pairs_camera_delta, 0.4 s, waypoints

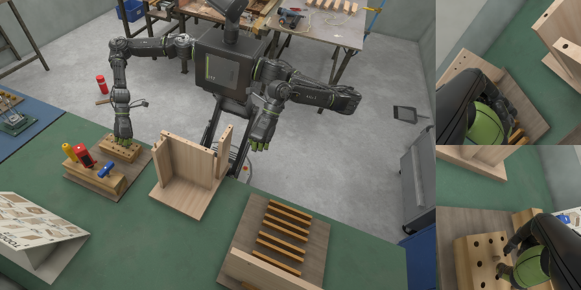R -426 -4 1129, -30 69 66, 37 72 -58, 7, tips 15 31 124, 15 62 125, 6 44 75, -10 40 66, -21 39 59. L 139 10 898, 2 68 74, 57 -62 54, 0, tips 21 -44 81, 18 -47 124, 6 -43 74, -9 -40 66, -22 -39 60. Base. Camera 1778, 6 -64 -77

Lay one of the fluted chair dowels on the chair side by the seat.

R: position x=+0 y=+8 z=+11 rotation rx=-0.1 ry=+0.0 rz=+0.0 grip=+1 thumb thumb_x=+0 thumb_y=+0 thumb_z=+0 index index_x=+0 index_y=+0 index_z=+0 middle middle_x=+0 middle_y=+1 middle_z=+0 ring ring_x=+0 ring_y=+0 ring_z=-1 little little_x=+0 little_y=+0 little_z=+0 | L: position x=+0 y=+0 z=+0 thumb thumb_x=+0 thumb_y=+0 thumb_z=+0 index index_x=+0 index_y=+0 index_z=+0 middle middle_x=+1 middle_y=+0 middle_z=+0 ring ring_x=+0 ring_y=+0 ring_z=+0 little little_x=+0 little_y=+0 little_z=+0 | base forward=+0 left=+0 turn_left=+0.0
